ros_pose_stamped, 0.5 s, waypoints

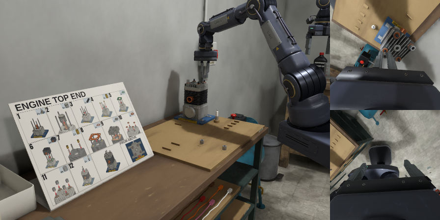R 340 -125 1209, 0 0 -100, 0 -100 0, 110. L 544 362 1089, -1 0 -100, 40 92 0, 13. Base. Camera -724 959 1298, 92 -28 -27, -29 -96 0
right_pose: {position: {x: 0.3405, y: -0.1250, z: 1.2095}, orientation: {x: 1.000, y: 0.000, z: -0.001, w: 0.000}}
right_gripper: {position: 0.1100}
left_pose: {position: {x: 0.5441, y: 0.3625, z: 1.0894}, orientation: {x: -0.205, y: -0.979, z: 0.001, w: 0.003}}
left_gripper: {position: 0.0131}
base: {forward: 0.0000, left: 0.0000, turn_left: 0.000}

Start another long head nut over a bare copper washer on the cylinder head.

right_pose: {position: {x: 0.3404, y: -0.1250, z: 1.2095}, orientation: {x: 1.000, y: 0.000, z: -0.001, w: 0.000}}
left_pose: {position: {x: 0.5435, y: 0.3637, z: 1.0772}, orientation: {x: -0.205, y: -0.979, z: 0.000, w: 0.003}}
left_gripper: {position: 0.0002}
